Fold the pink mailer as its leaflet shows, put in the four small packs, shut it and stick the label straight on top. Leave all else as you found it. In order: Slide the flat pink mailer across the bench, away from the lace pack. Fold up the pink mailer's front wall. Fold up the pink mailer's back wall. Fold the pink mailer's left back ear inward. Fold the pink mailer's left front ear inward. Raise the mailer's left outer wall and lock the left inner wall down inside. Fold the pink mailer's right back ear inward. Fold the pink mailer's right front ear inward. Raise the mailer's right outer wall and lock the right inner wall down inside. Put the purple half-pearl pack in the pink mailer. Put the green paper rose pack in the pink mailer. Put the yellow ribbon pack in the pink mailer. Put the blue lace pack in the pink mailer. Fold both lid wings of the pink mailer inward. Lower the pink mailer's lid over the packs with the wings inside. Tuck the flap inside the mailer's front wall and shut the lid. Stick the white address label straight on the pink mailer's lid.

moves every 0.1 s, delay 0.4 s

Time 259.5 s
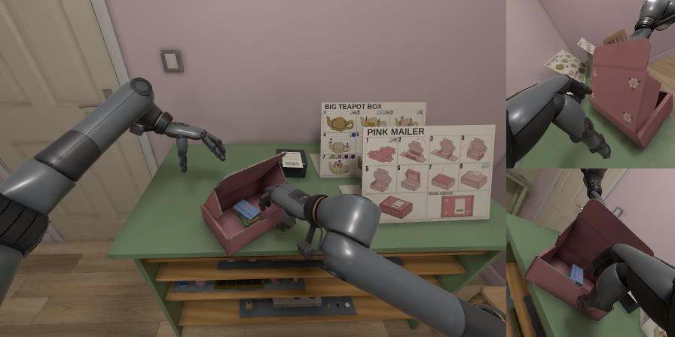C535 R510602342474591533446457572045t517514624i526573624m506577624r485577621e608601263 L462587378530594486406526476096t516513622i529395624m506393625r482393621e408563297

R491508503t500505500i500496500m500495500r500495500
R494509503t500505500i500496500m500495500r500495500 L500500500
R497511502t500505500i500496500m500495500r500495500
R498512502t500505500i500496500m500495500r500495500
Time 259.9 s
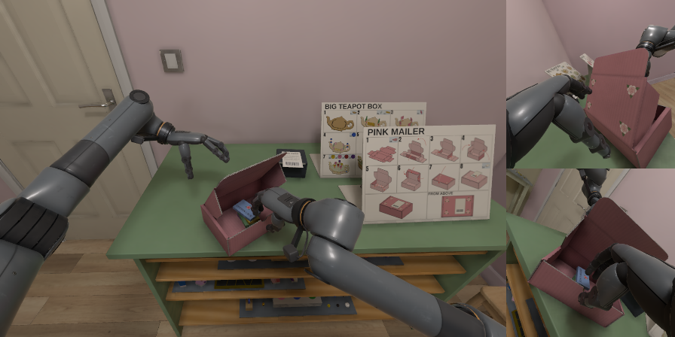C535 R505605343474591533446458572034t517519624i525569624m506570624r485571621e604604266 L465590377544587476411539477096t516513622i529395624m506393625r482393621e412567299

R499512502t500505500i500495500m500495500r500495500
R498512502t500505500i500495500m500495500r500495500
R498512502t500505500i500495500m500495500r500495500
R499508501t500505500i500495500m500495500r500495500
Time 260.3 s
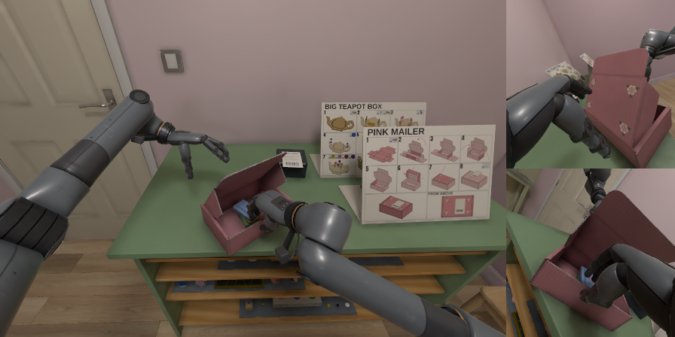C535 R503609345474591533446458572023t517525624i525564625m506564624r486565621e601607266 L465590377543587477411538477096t516513622i529395624m506393625r482393621e412567299

R500503500t500505500i500495500m500495500r500495500
Rt500505500i500495500m500495500r500495500
Rt500505500r500496500
Rt500502499i500499499m500499499r500499499
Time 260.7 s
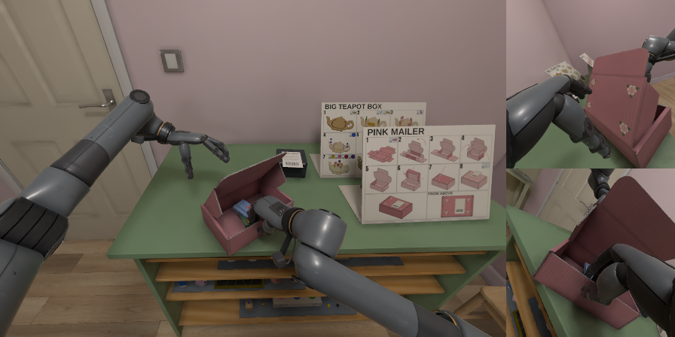C535 R502614346474591533446458572011t517531624i524558625m506558625r486559621e600609265 L465590377543587477411538477096t516513622i529395624m506393625r482393621e412567299

Rt500506498i500497499m500499499r500498499
Rt501510497i500495498m500498499
Rt501511497m500497499
Rt501511497i500494498m500496499
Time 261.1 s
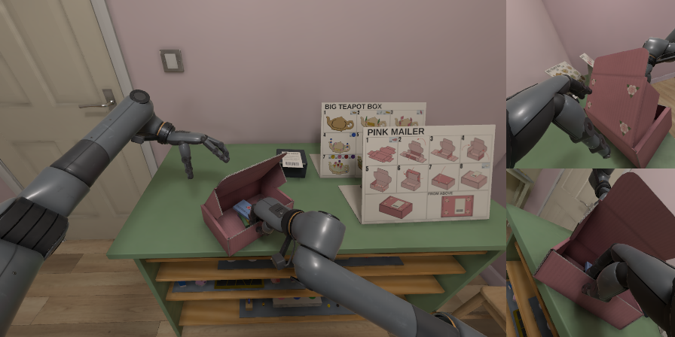C535 R502615346474591533446457572002t517535624i524553625m506553625r487554622e600609265 L465590377543587477411538477096t516513622i529395624m506393625r482393621e412567299

hold
Rm500496498r500497499
hold
hold
L501499499
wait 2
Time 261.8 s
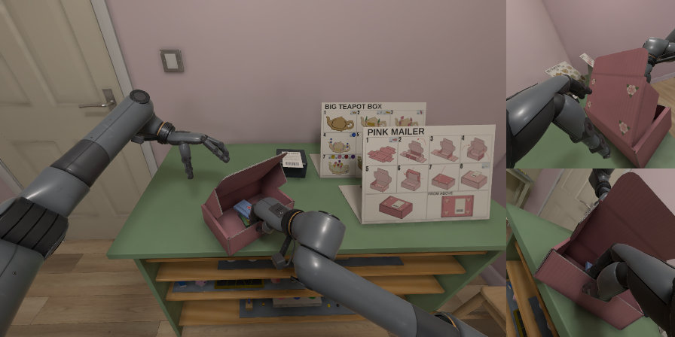C535 R502615346474591533445458572000t517536624i524552625m506552625r487554621e600609265 L465590377543587477411538477096t516513622i529395624m506393625r482393621e412567299

R491500500500507500500
R482500500500515500500
R478500501500518500500
R478500501500518500500
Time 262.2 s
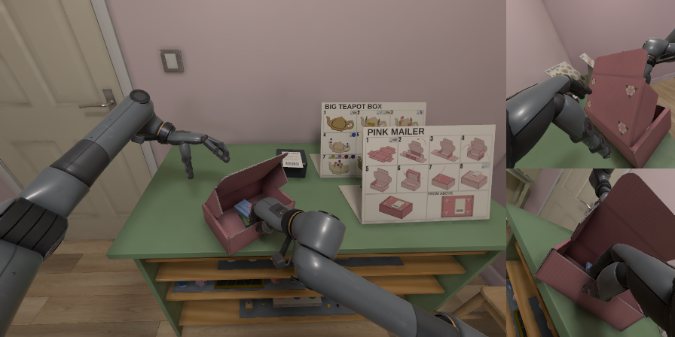C535 R502615346474591533445458572000t517536624i524552625m506552625r487553621e600609265 L466589377543587477411538477096t516513622i529395624m506393625r482393621e412567299

R478500502501518500500
R478500503501518500500
R478500503500517500500
R480500503500516500500e464501513
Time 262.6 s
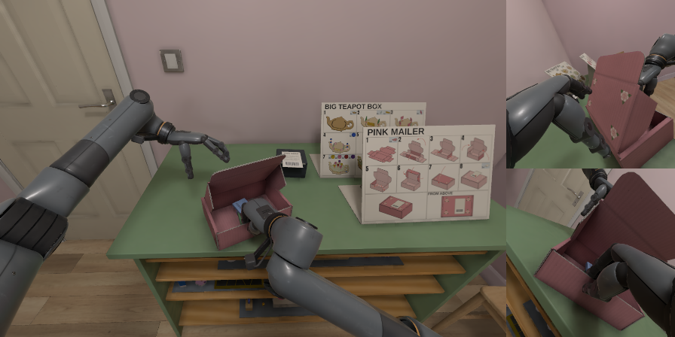C535 R495615346481591537462458582000t517536624i524552625m506552625r487553621e588616267 L466589377543587477411538477096t516513622i529395624m506393625r482393621e412567299

R488500502500510500500
R496500501
hold
hold
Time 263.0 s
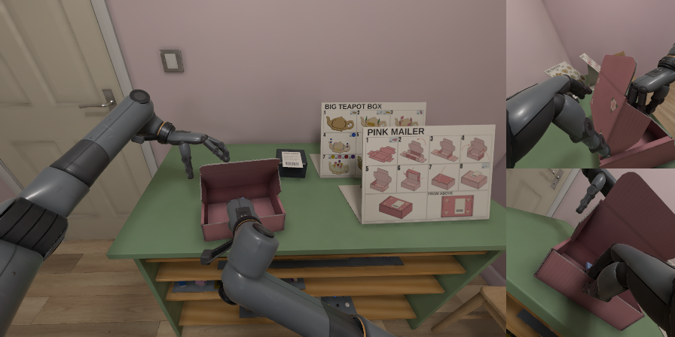C535 R486615348492591541485458590000t517536624i524552625m506552625r487553621e570621271 L466589377543587477411538477096t516513622i529395624m506393625r482393621e412567299

Rt502511497m500497499
hold
hold
hold
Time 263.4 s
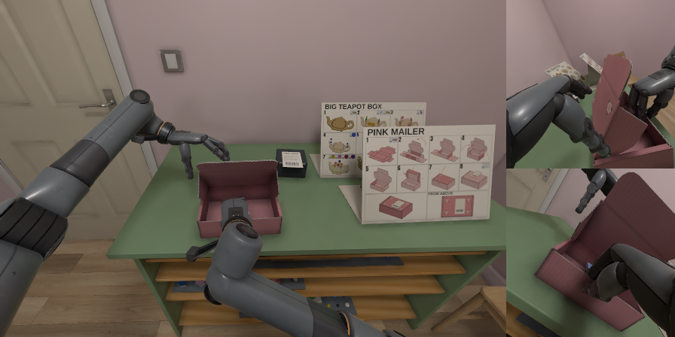C535 R484615348494591541490459590000t517536624i524552625m506552625r487553621e564621273 L466589377543587477411538477096t516513622i529395624m506393625r482393621e411567299

hold
R500499501502502500500t501506498i500497499m500498499r500499500 L500503496
R501498501505503500500t499500500i500499500m500499500r500499500 L501506493499501500500
R500497499508503501500t500499500i500501500m500501500r500501500 L501507492
R500497498511502501500t500499500i500501500m500502500r500502500 L501507491
R500497499514501501500t500499500i500502500m500503500r500503500 L501506491
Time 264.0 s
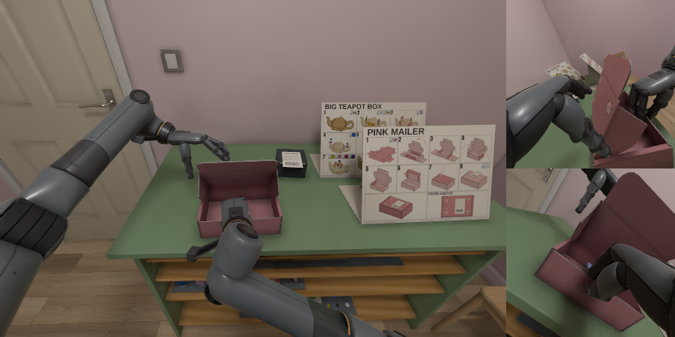C535 R484615348494591541490459590000t517536624i524552625m506552625r487553621e564621273 L466589377543587477411538477096t516513622i529395624m506393625r482393621e412567299

R500496499515500501500t500498500i500503500m500503500r500503500 L501506492500501499500
R500497498516500501500t500493499i501512500m500510499r499508499 L501504495
R500498498515499501500t501492499i501512499m500510500r499508499
R500499499509499501500t500495499i501507499r499507500
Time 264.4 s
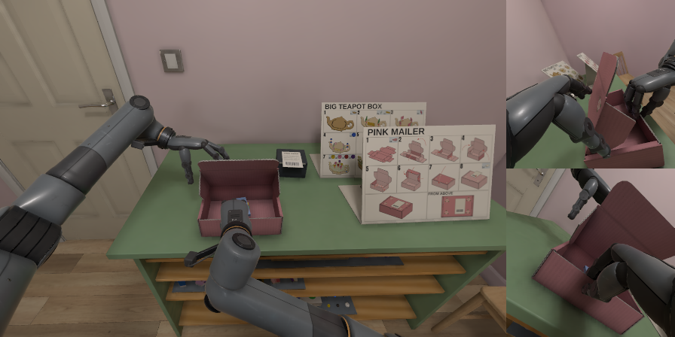C535 R484614349495586551494449586004t517534624i524554625m506554625r487554621e565621272 L466592373543587476410538477096t516513622i529395624m506393625r482393621e409570296

Rt500501500m500503500
Ri500499500
Rr500501500
hold
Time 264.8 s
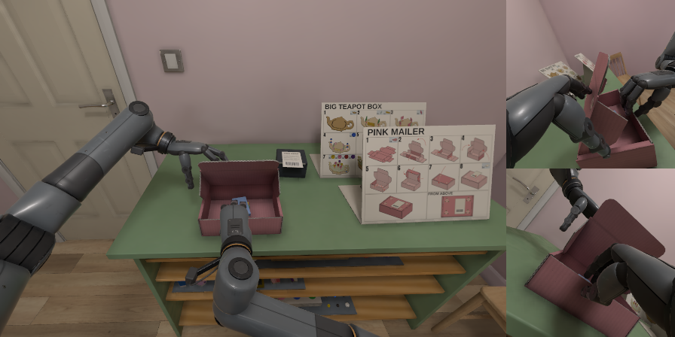C535 R484612349494571570495430571019t517528624i525564625m506562625r486561621e570622270 L466594371544587475411539478096t516513622i529395624m506393625r482393621e407572295

L500501498
L500502496501499501500
L500503495e491499494
L500504495501500500500e493500495
